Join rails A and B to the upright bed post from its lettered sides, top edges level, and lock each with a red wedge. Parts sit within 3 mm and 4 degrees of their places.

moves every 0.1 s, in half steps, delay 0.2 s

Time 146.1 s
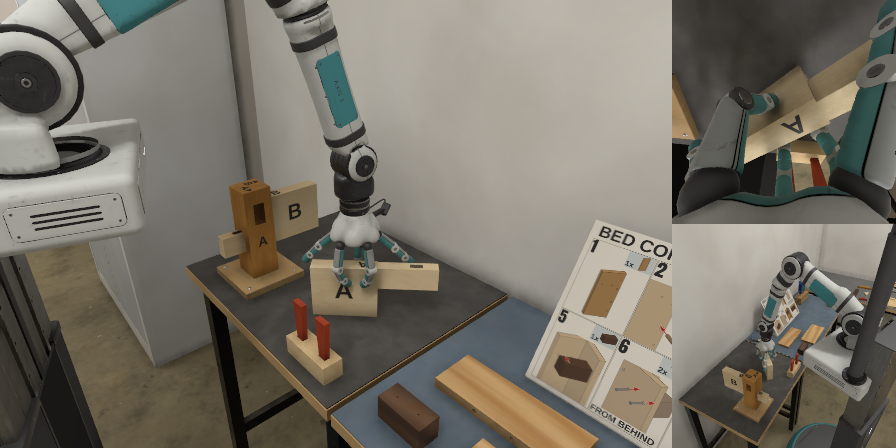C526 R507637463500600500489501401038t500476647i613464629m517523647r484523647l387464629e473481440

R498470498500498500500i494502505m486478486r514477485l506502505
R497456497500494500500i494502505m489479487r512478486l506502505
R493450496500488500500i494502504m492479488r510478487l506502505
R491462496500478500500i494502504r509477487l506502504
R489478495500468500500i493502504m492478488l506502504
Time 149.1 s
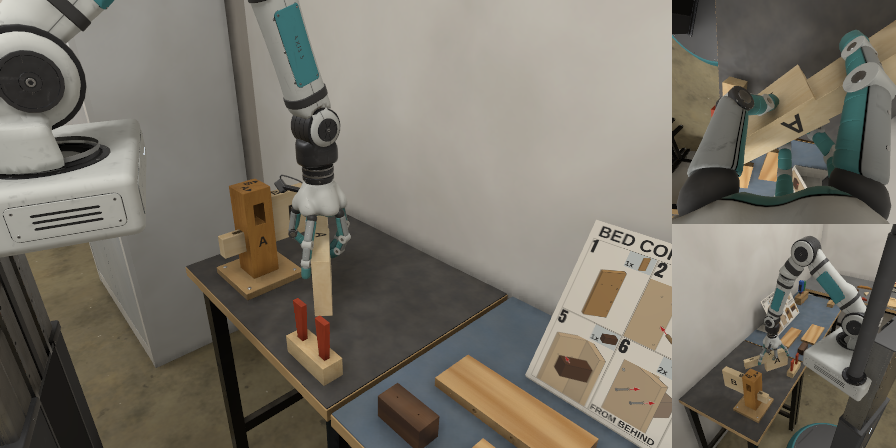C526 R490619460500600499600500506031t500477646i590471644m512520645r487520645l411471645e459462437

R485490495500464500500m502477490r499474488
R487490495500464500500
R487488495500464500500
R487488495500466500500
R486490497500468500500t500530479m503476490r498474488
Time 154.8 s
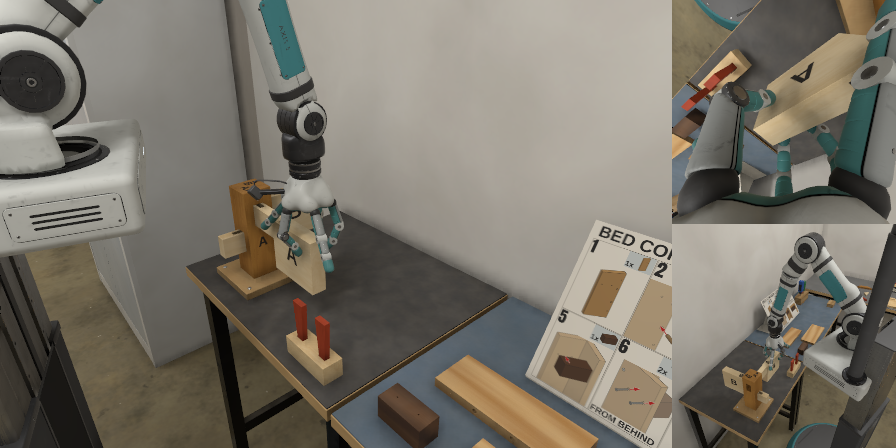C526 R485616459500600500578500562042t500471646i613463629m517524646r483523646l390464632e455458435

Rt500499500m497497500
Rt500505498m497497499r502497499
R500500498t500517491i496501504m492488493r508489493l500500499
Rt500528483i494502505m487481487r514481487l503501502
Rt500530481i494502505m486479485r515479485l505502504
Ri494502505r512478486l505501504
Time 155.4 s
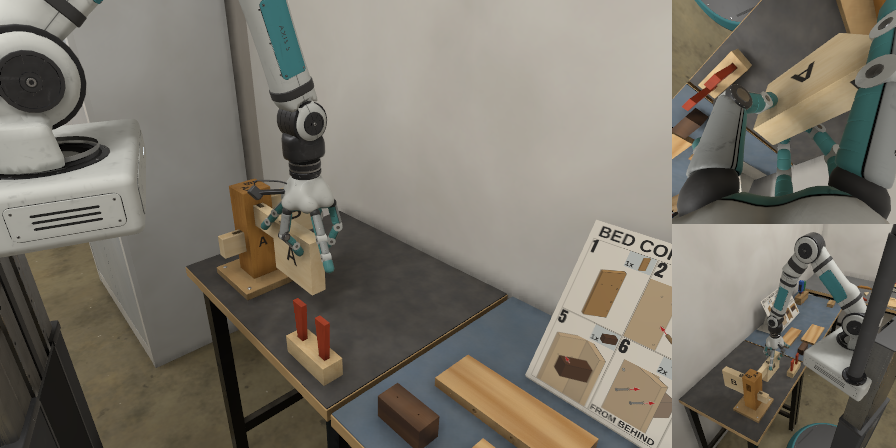C526 R485616459500600500578500562034t500475646i612464630m514521646r485521646l391465633e455458435

R496496499i494502505m489478486r510478487l503501502
R490496506i494502505m490478486
R484494517i494502504r509477487l501500501
R473494531i495502503m491477487l503501502
R464494543
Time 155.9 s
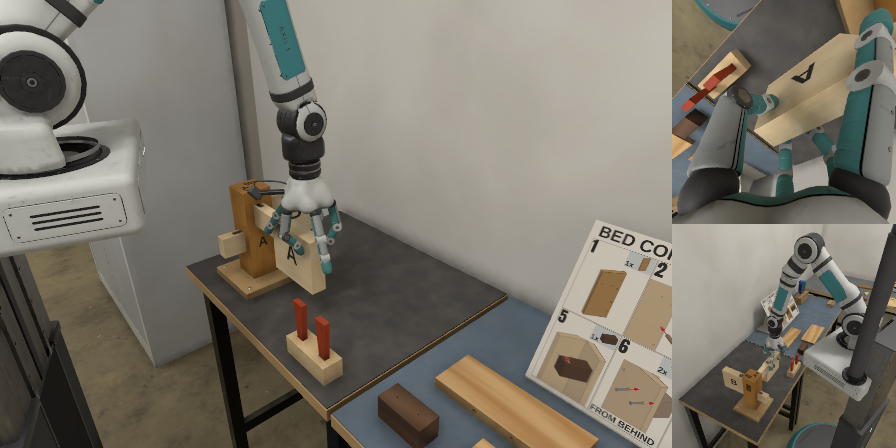C526 R484616459500600500578500562031t500477645i603467638m511520645r488520645l400467639e455459436

R459494548i495501503m493477487r509477486
R458494552t500528482i494502503l502501501
R466494542
R475496529i496501502m494476487r508477487l502501501
R484498519i496501502r507477487l503501501
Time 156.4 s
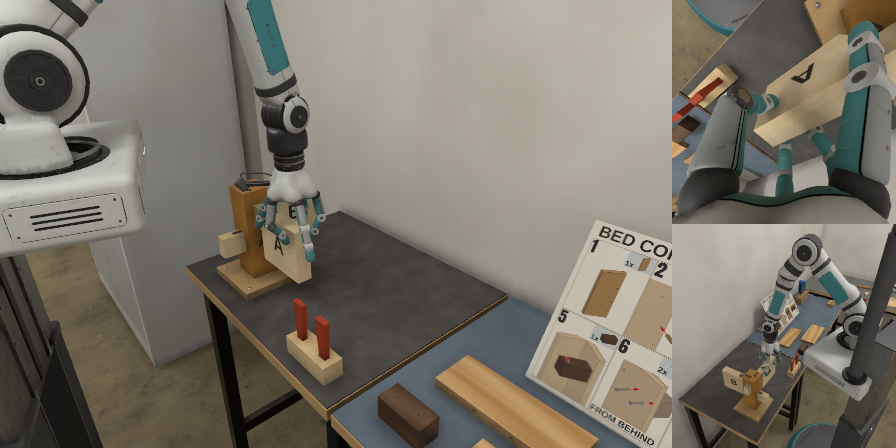C526 R475615470500600499578500563031t500477645i595469642m511520645r488520645l403468641e449458442

R487498511
R493496505l503501502
Rm495476487r507476487l504501502
hold
hold
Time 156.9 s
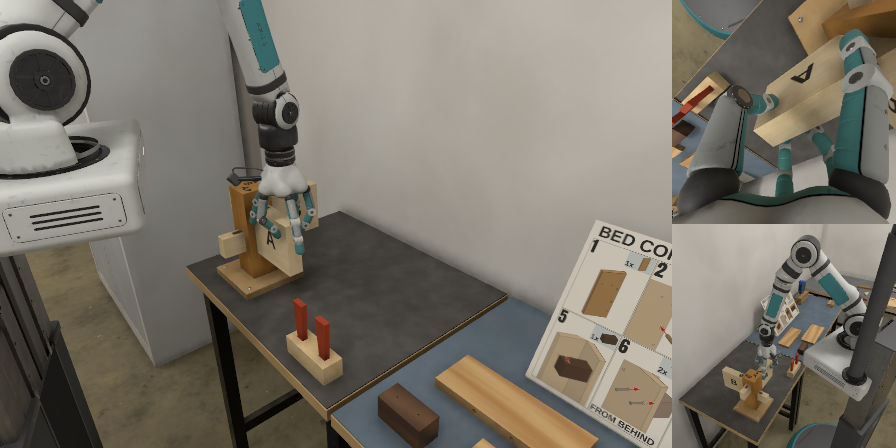C526 R471615475500600500578500562031t500476645i590470645m511520645r488520645l406470643e446458445

R498498500t500515492m496489494r505488494l499500500
Rt500501500i501500500m500499500r501500500l498499499
R498498498t500499500i501500500m501500500r500501500
R498494498i500501500m501500500r499500500
R504480491t500500499i499500500m501500499r499500499
R510460484t500500499m501500499l499500500
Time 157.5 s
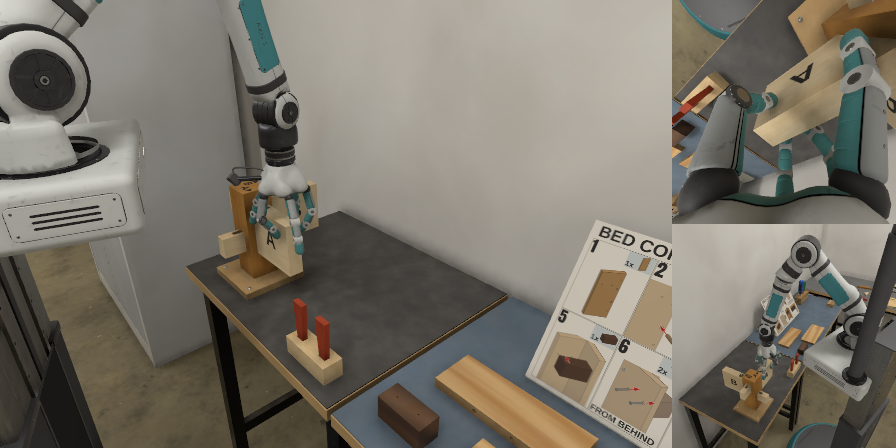C526 R471615475500600500578500563034t500474646i591470645m511521646r488522645l408470644e446458445

R512442472498500500500t500496500i502499499m504504500r497504500l498500499
R513432462494500499500t500494500i512496493m506505501r494505501l489497493
R506442446482502498500i515496491m506505501l485495490
R499462430471504493500i517495488m504502501r496502501l485495489
R499496424468504489500t500499501i512496491l489496492
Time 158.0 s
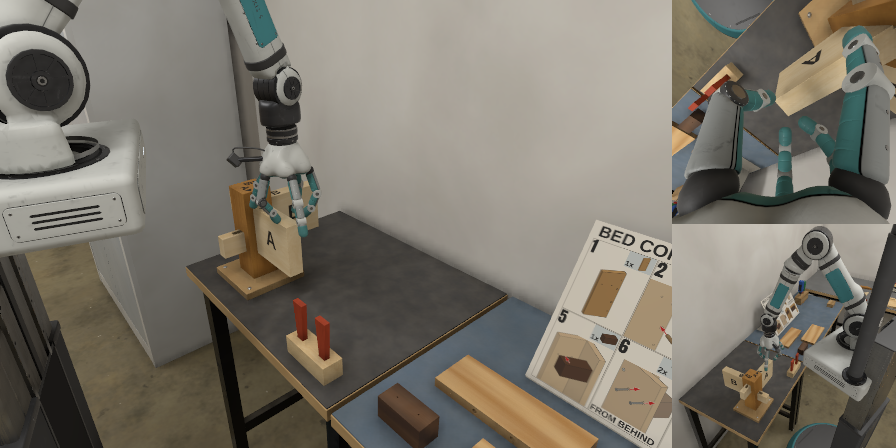C526 R474602469501600497578502562045t500469646i595468642m516525646r483525645l402468641e442450436

R499526422469502485500i509497493
R500552424469500481500
R503568431474498478500i503499498l497499497
R501570441480496477500i501500499
R499562451487496477500
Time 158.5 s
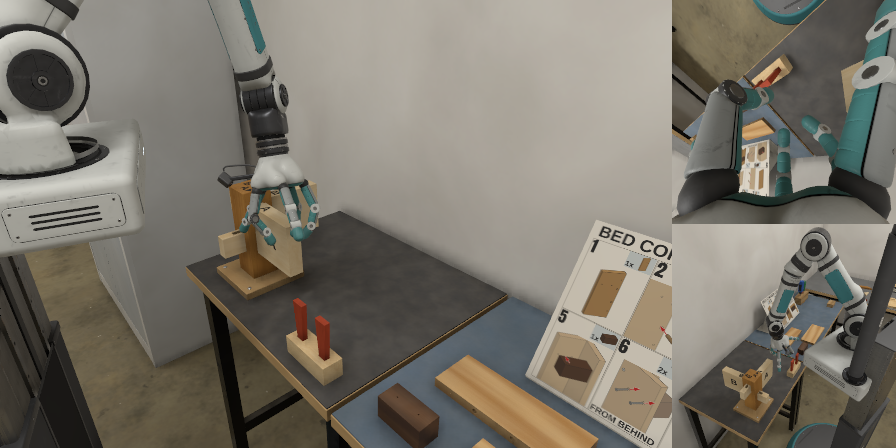C526 R475607448513594468580508559049t500467647i612463630m519526646r481526646l389464631e442451438

R494546464492494480500l499500499
R493530476497494487500i502499498
R494514488500498492500
hold
R498498498i501500499
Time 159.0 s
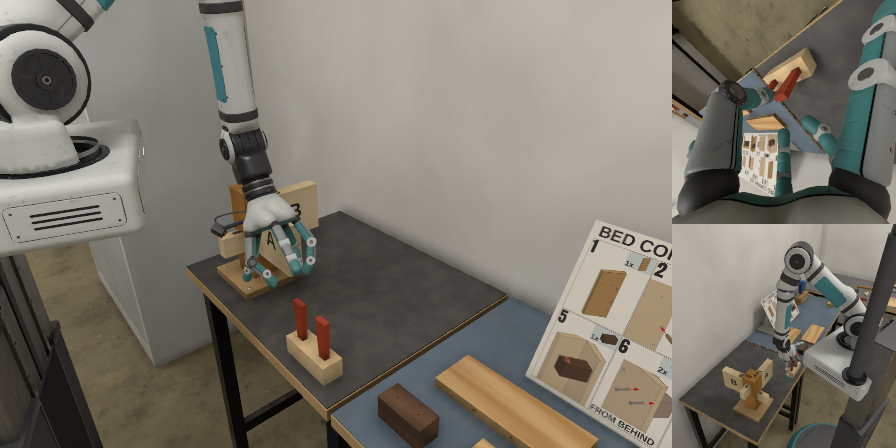C526 R475620438530587461579500562049t500467647i611464631m519526646r481526646l388463629e448464450

hold
R501500496t500502500m500499501
R504510491500498500500t500506500m498496501r502497501
R507524485m497496500
R511534480500498500500t500506500m496495500r503497501
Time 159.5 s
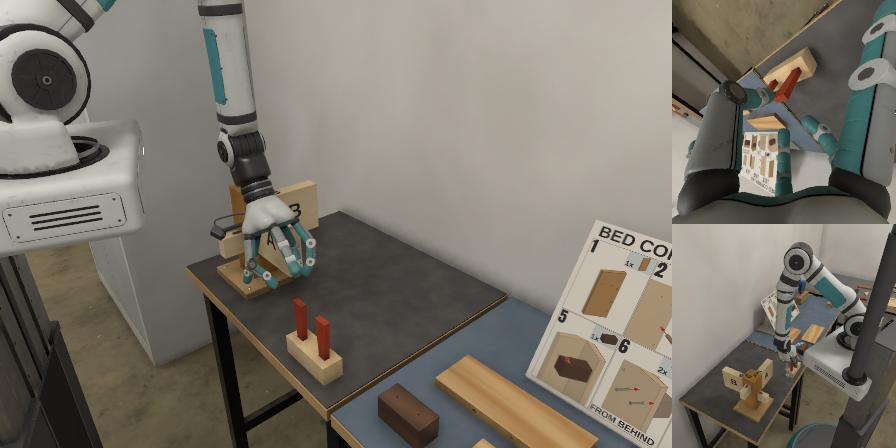C526 R475620437531587461579500562048t500468647i611464631m519526647r481526646l387463629e448465451

R515540479500496500500t500506500m496495500r503495500
R513538480t500505500m497495500r504495500
R510530484t500506500m496495500r504495500
R507520487t500506500m496495500r504495500
R502512490t500506499m496495499r504495499
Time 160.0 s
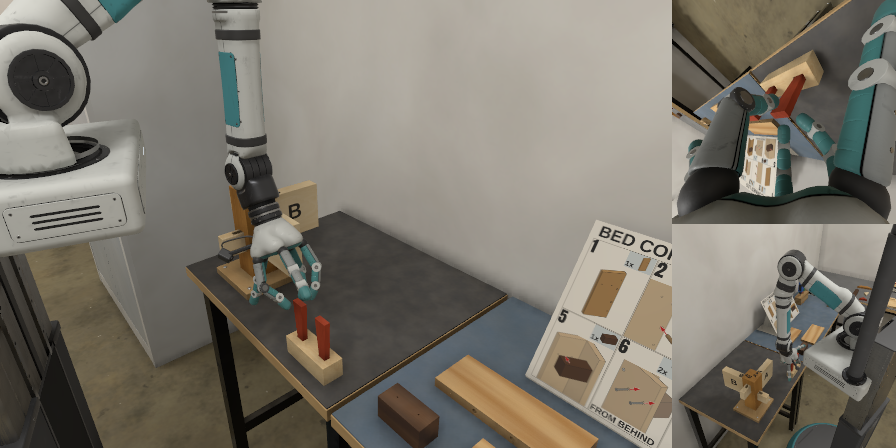C526 R479630433532587461577500564032t500478647i611464631m514519647r485520647l387463629e455473453

R501506494t500506499m496495499r504494499
Rt500505500m496495500
R498498498t500504500m497496500r503496500
Rt500504500m497495500r503496500
Rt500499500m500499499r503496500
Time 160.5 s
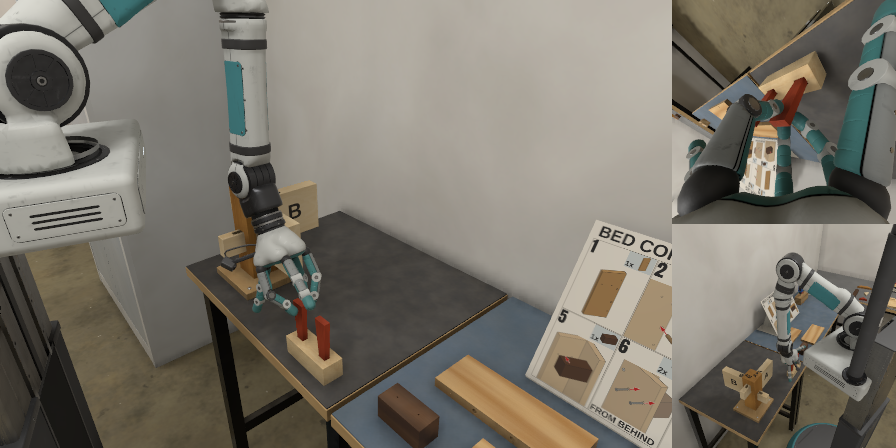C526 R480633431532587462577500564015t500486647i611464631m509513647r490513647l387463629e458477453

Rt500502499m499497498r501499499
Rt500513492i500500499m493490493r506491494l503501503
Rt500525484i498501502m487482487r511484487l505501504
Rt500530476i495502504m484477480r515478481l506502505
R498496498t500529477i494502505m485477481l506502505
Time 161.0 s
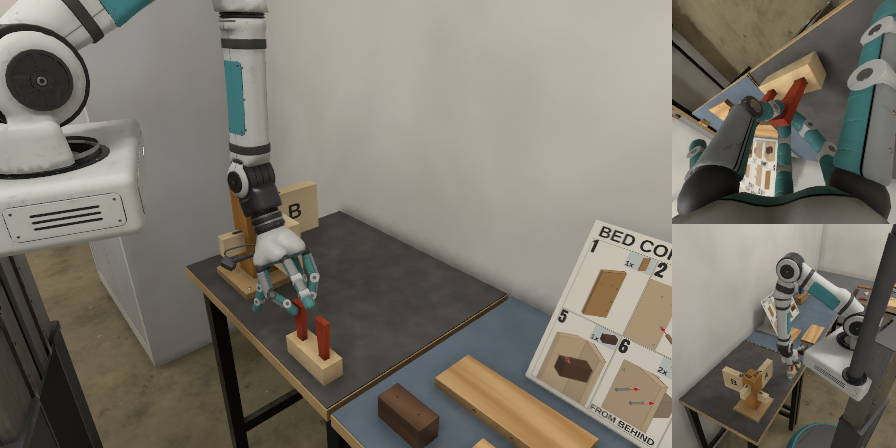C526 R480633432532587462577500564010t500487646i610464632m507511646r493511646l389464630e458477453

R498486498t500528478i494502505r514479482l506502505
R498470498i494502505m486477481l506502505
R498450500l506502504
R493436505498500498500r513478482l506502504
R476432525498500491500m487477481l506502504
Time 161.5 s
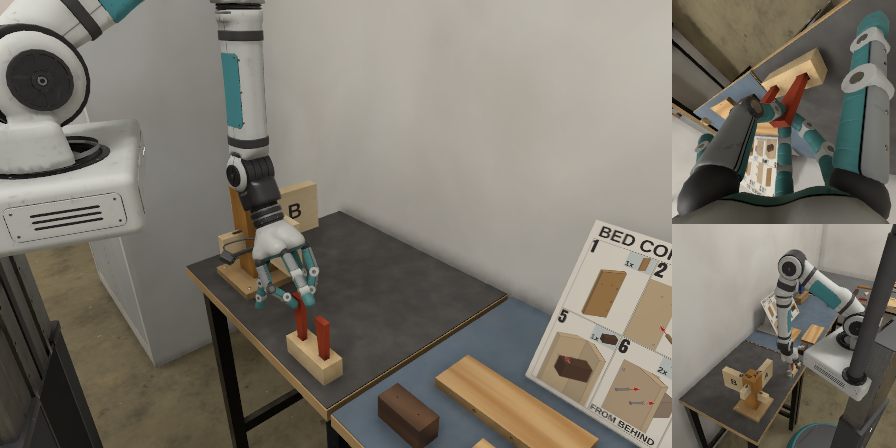C526 R480627432532587462577500564008t500489645i601467639m506510646r494511646l398467638e455471451

R460434551497500485500l507502504
R449436564496500483500l507502504
R446438566496500483500
R447438564497500485500l505502502
R449436562499502487500
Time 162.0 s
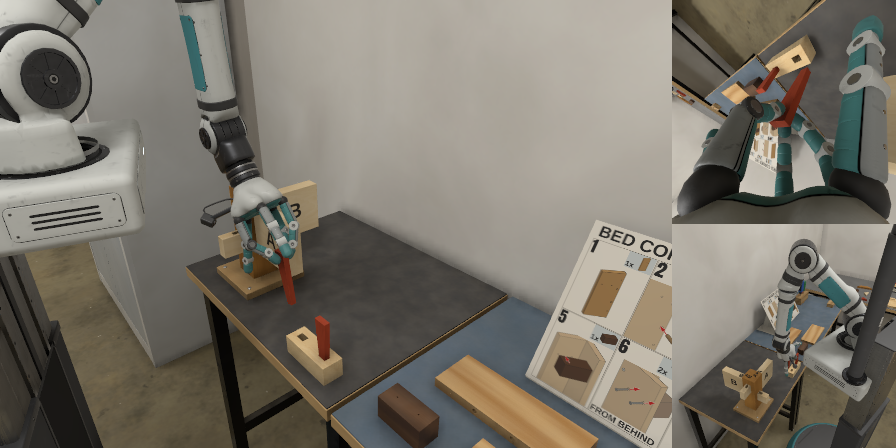C526 R471610444542581460576493564008t500489645i600468640m506510646r493510646l407469643e438460452

R449432562498502489500
R451430563498502491500
R453432563499504494500m488476481
R455432564501504496500
R456434568500504498500
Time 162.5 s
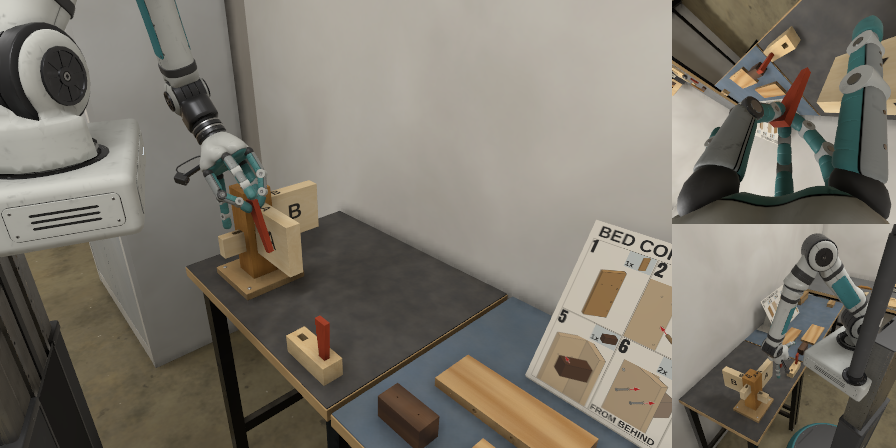C526 R456591462550576458576485563008t500489645i600468640m506510646r493510646l411471645e419451449

R458436570
R461438575499502504500
R462444580499502506500
R467452585500502508500r512477482
R472462590500502510500
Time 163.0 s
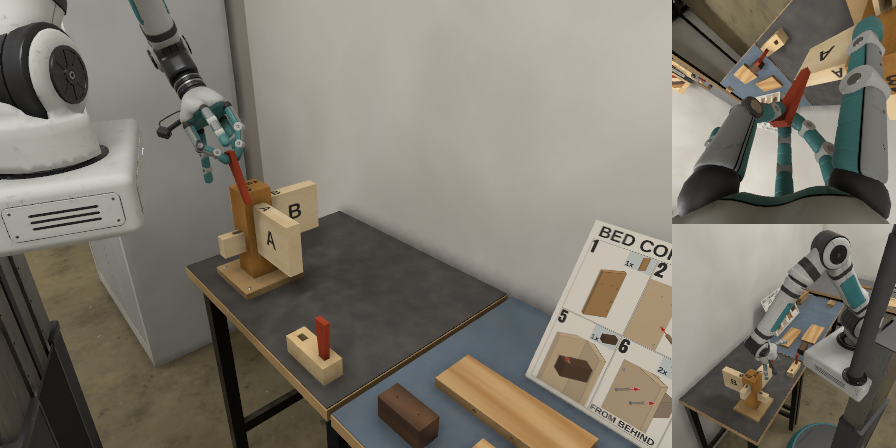C526 R444574482548576457578486561008t500489646i600468640m506510646r494510646l411471645e410447444

R477474595499500512500
R483488597501498515500
R492510590500496516500
R501532576500496516500m489476482
R507550541
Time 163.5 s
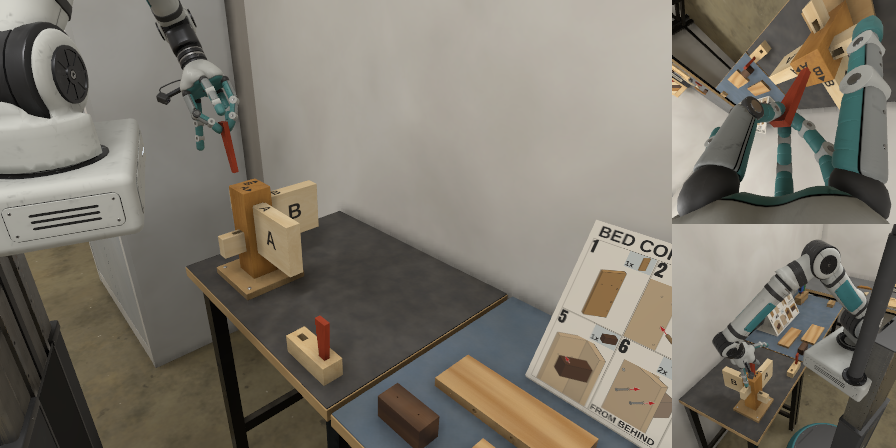C526 R437567509539581456579495561008t500489646i600468640m506510646r493510646l411471645e409453453

R512554503
R509544486
R505528485
R502514492
R501504496
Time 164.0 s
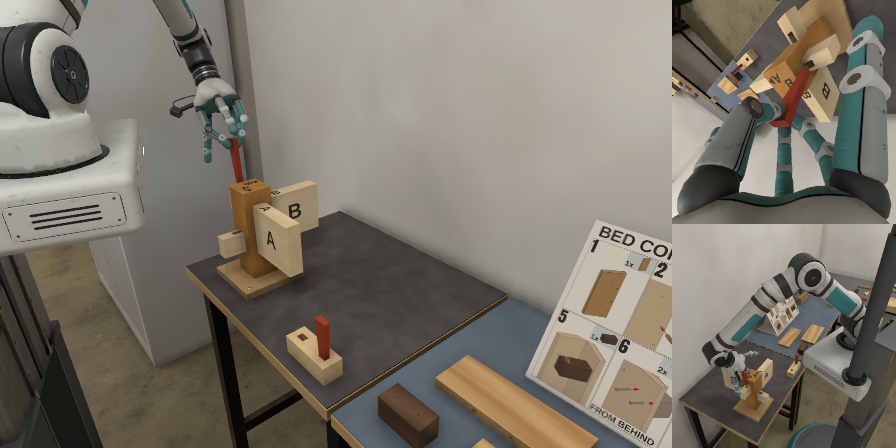C526 R439579516535583457578500562008t500489646i600468640m506510646r493510646l411471645e411463463

R500498498
R500496498500500502500
Rm490475482r511477482
hold
R499500496
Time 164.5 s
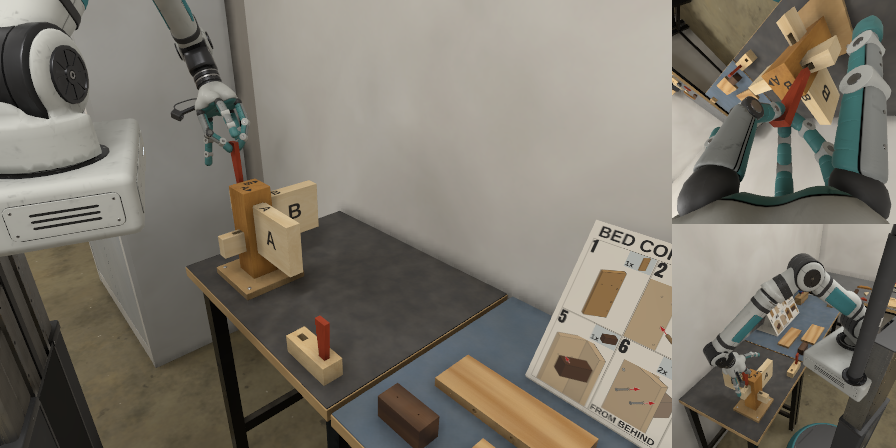C526 R439581515534583457578500562008t500489646i600468640m506510646r493510646l411471645e412463463

R499506496502502500500
R499512496504504501500
R501514496
R501512496
R501512496502500500500
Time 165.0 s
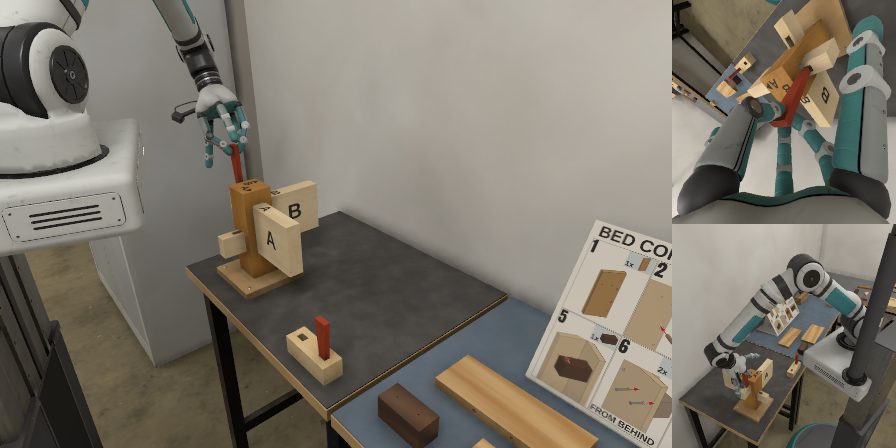C526 R439583515533584457579500561008t500489646i600468640m506510646r493510646l411471645e412464464

R501514496
R501522494502500502500
R501530494503500503500
R499536494r510476482
R499540494
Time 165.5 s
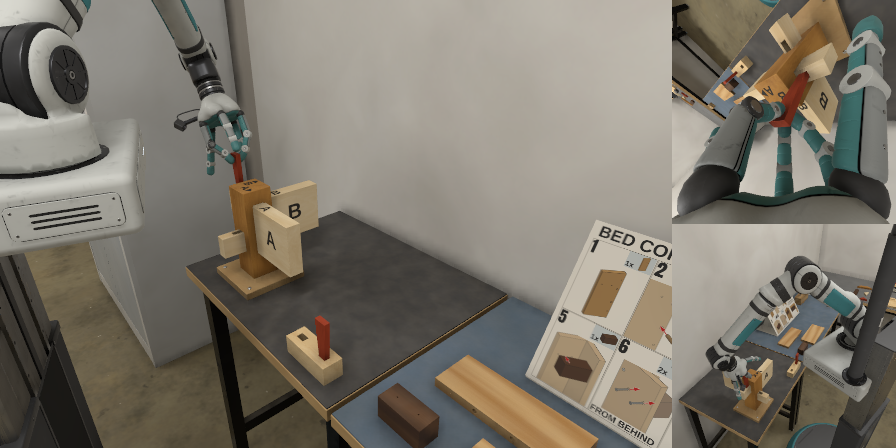C526 R439589515532585459579500561008t500489646i600468640m506510646r493510646l411471645e413466466

R499540496
R498540498498500500500
R498534498
R498526498498500498500m492475482r510477482
R499522496
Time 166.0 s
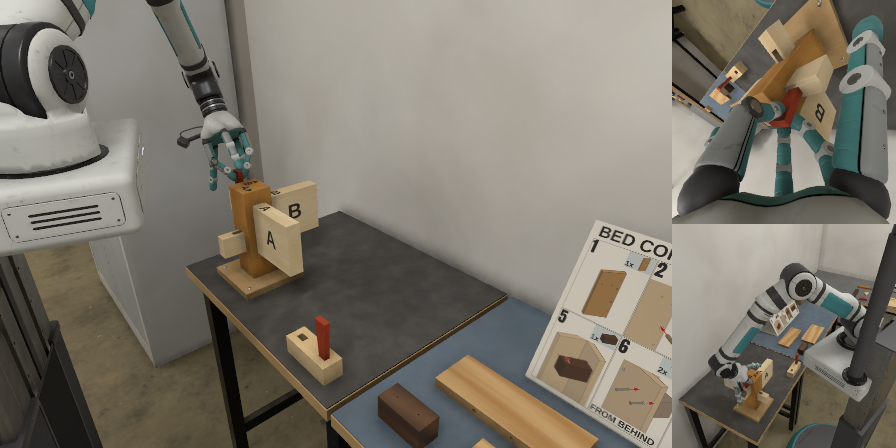C526 R439598514532585458579500561008t500489646i600468640m506510646r493510645l411471645e413471469

R498520498
R498514498
R498510498
hold
hold
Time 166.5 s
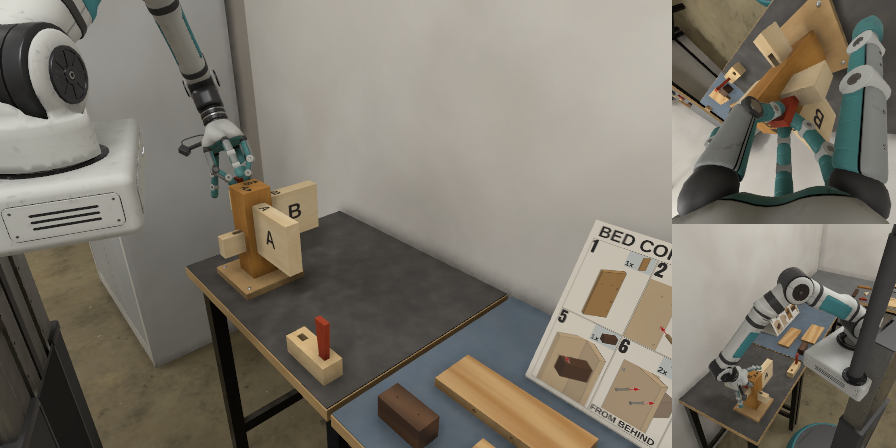C526 R439602514533584457579500561007t500488646i600468640m506509646r493510645l411471645e413474472

R498500498
R498496498m493475483r510477483
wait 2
R498498498t500516490m495488492r505488492
R498500498t500500501m499500500r500499500
Rt500499500m500501500r499500500
R498498500m501500500r499500500
R495486503t500500498m501500499r500500499
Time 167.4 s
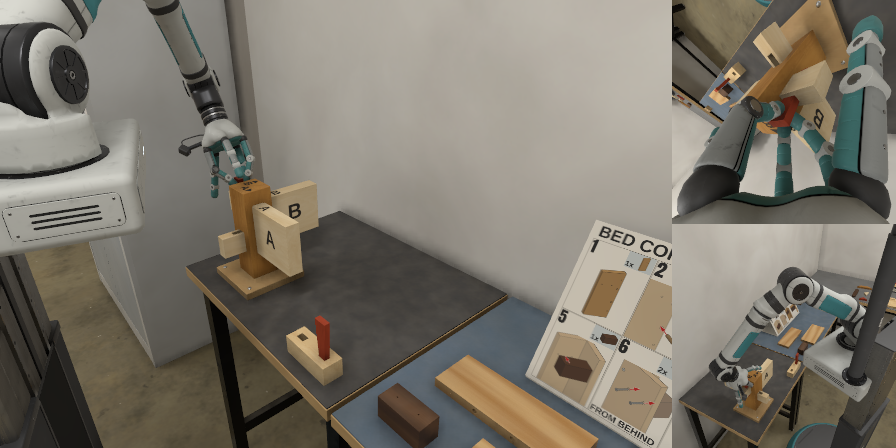C526 R439602514533584458579500561010t500487647i600468640m506511646r493511646l411471645e413474471

R490470508t500500499i501500499m502501499r499501499l498499499
R487454513t500496499m504504499r497504499l497499499
R484446515t500491500i507498494m507508500r494508500l487496493
R487448511t500488500i510497492m508510501r493510501l484495491
R492452508t500488500i510496492m508510501r492510501l485495490
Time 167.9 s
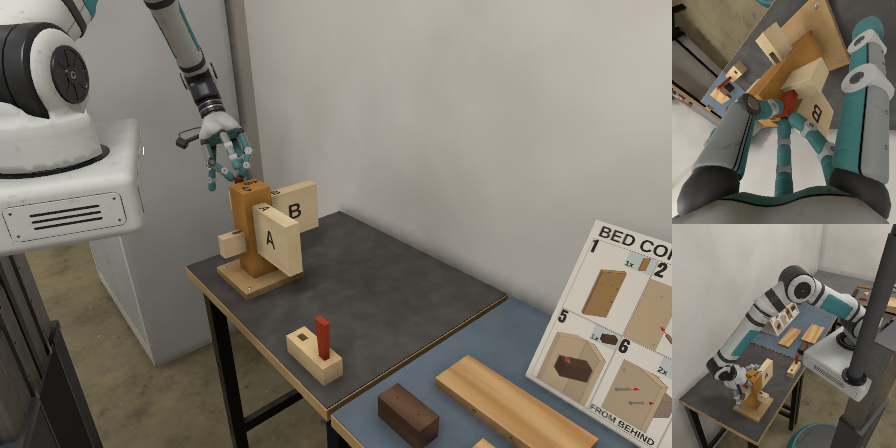C526 R437595517533584458579500561017t500484646i600468640m509513645r491513645l409470644e411471469

R495462503t500490501i507497494m507509501r493509501l488496491
R498472500t500493501l495498496
R498486498i502500498
Ri503499497l496499496
Rl497499497
